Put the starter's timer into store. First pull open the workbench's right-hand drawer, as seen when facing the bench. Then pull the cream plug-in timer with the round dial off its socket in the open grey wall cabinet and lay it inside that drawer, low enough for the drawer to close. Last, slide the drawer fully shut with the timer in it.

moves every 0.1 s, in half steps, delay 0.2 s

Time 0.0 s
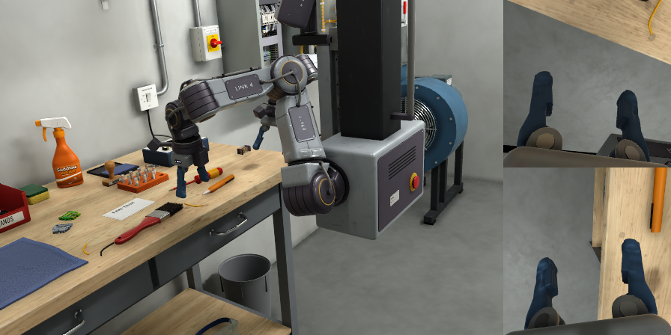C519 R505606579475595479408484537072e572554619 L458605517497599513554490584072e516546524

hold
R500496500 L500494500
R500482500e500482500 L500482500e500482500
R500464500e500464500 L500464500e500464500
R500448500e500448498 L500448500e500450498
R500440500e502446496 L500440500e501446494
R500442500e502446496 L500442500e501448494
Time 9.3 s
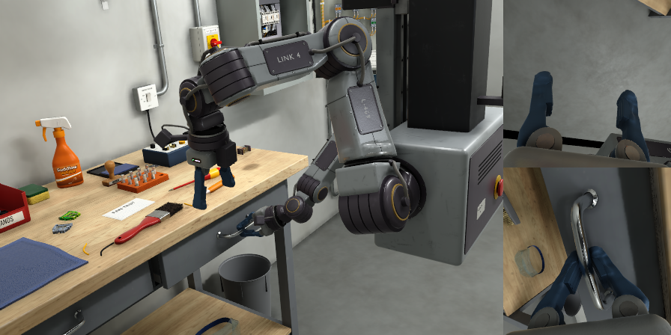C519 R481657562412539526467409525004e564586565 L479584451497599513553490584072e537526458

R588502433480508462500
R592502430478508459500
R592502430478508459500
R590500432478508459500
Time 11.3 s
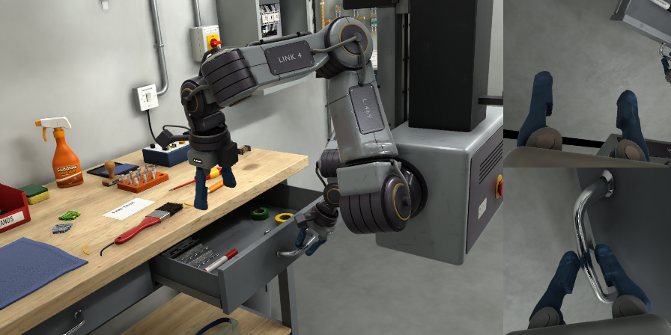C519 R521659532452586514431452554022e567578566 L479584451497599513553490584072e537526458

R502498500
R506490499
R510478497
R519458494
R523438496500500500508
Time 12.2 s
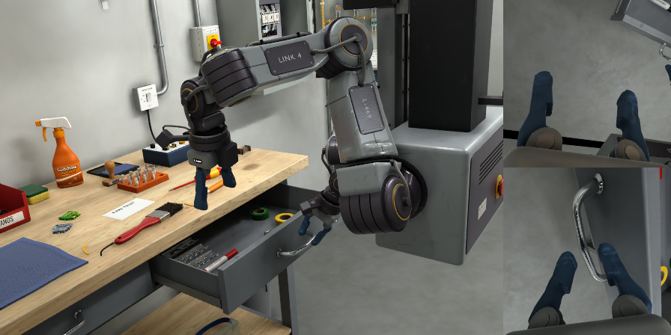C519 R524649531452586514431452554028e569570567 L479584451497599513553490584072e537526458

R460386532
R458386532500500502512
R458386532500498502500
R460388532500498504511e531462495
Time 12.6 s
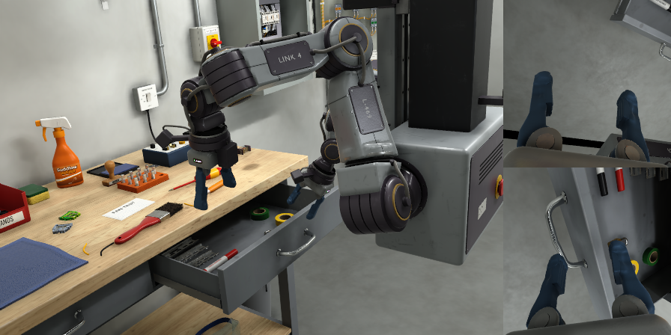C519 R520630536451586513431452554048e578558569 L479584451497599513553490584072e537526458

R462392530e525468493
R467400528500500504506e518468486
R473422521500500502500e514466481
R480446514e512468479
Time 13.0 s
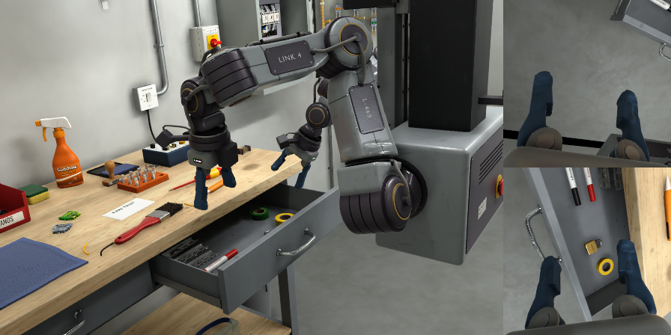C519 R512607542449585512431451554065e585549567 L479584451497599513553490584072e537526458

R489472507e508478485
hold
hold
hold
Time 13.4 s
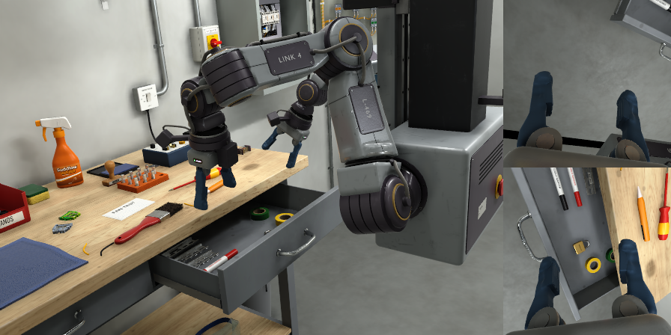C519 R509599544449585512431451554066e586545565 L479584451497599513553490584072e537526458

hold
B502497501
B505492502
B508486502
B511481503
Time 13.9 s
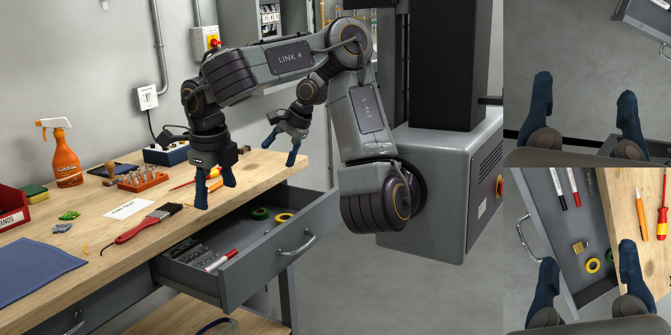C519 R509598545448585512431451554066e586545565 L479584451497599513553491584072e537526458

B514476505
B516470506
B519465507
B522461508
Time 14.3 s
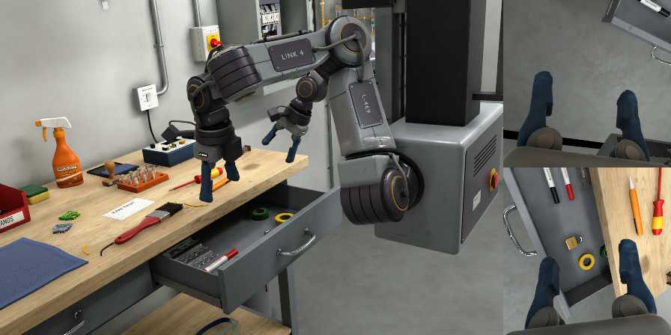C519 R509598554448585511431451553066e586545573 L481584460497599513552490585072e538526467

B525457509
B527452509
B529449510
B531446511
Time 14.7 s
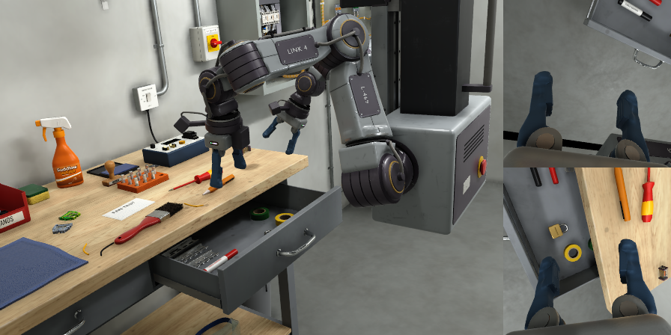C519 R510598572448585510430451551066e587545592 L484584478496599513550490586072e541526484

B533443511
B535440512
B536438512
B536437512
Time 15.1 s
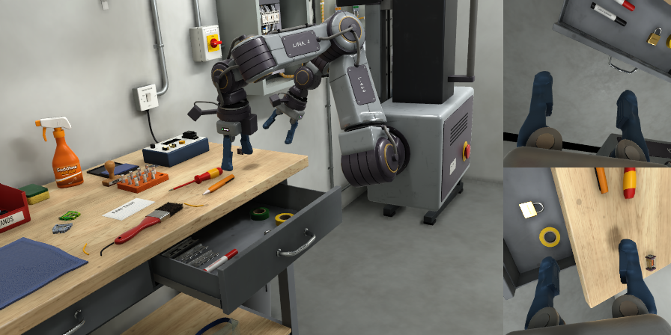C519 R511598597448585508428451549066e587545618 L488584501496599513547490588072e545526509

B536437513
B537436513
B537436513
B537436512
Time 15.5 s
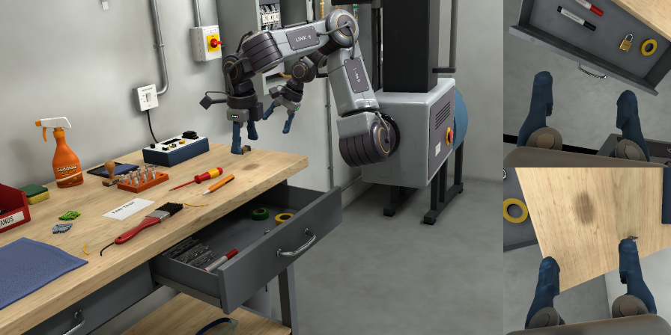C519 R510598628447585506426451546066e585545657 L491584532496599513544490590072e548526546

B536437512
B535438512
B534440512
B533443512
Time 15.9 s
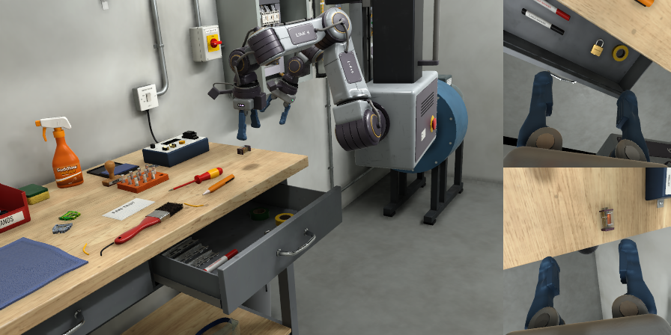C519 R509598653447585505425451543066e583545680 L493584557495599513541490591072e549526568

B531446511
B529449510
B527453509
B525457509
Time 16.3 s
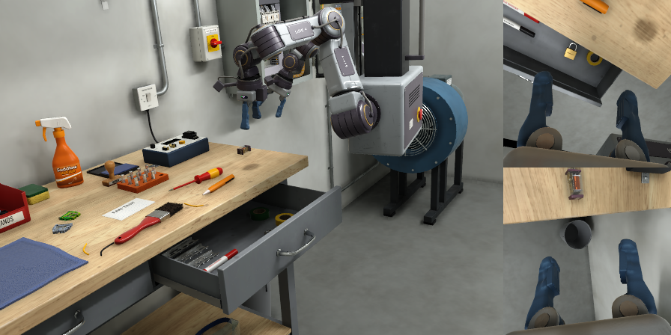C519 R506598678447585503423451541066e580545708 L494584581495599512538490592072e550526595

B523461508
B520465507
B516470506
B513476505
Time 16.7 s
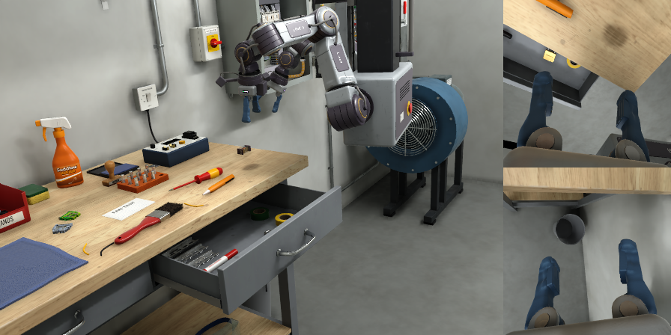C519 R504598699447585501422451538066e576545734 L494584601494599512535490593072e549526620

B511481504
B508487502
B505492501
hold
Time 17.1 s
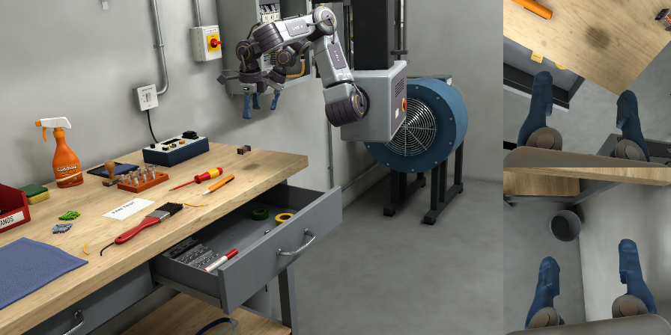C519 R503598707447585501422451538066e574545742 L494584609494599512534490594072e549526627

hold
R503496510502502504500
R509490527507504509500
R518480556512508515500
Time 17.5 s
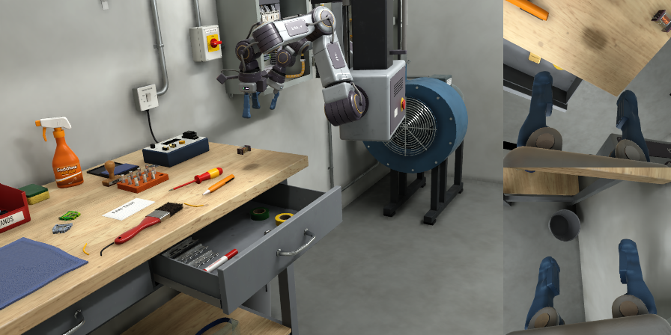C519 R502598708447585501422451538066e574545744 L494584610494599512534491594072e549526630

R523470581518510522500
R529464600523514527500
R532460610525516531500
R536458613527516531500e584496538
